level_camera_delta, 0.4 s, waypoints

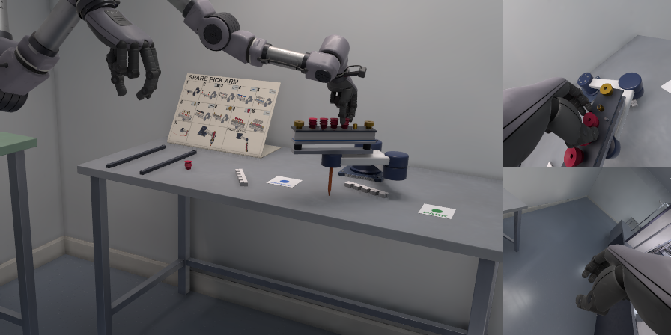R -199 156 985, 1 100 0, 89 -1 -46, 32, tips 15 23 124, 23 71 125, 5 71 125, -11 40 66, -27 37 59. L 284 321 1634, 0 100 0, -46 0 -89, 31, tips 15 -23 124, 22 -69 125, 5 -69 125, -12 -42 60, -27 -39 54. Base. Camera 564, 1 28 96, 100 -3 0

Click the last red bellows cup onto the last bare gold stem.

R500500500500500500501t500499500i500499500m500500500r500501499l500500500 L499483501500500500498t500498500i500500500m500500500r500501505l500501505 B500500500
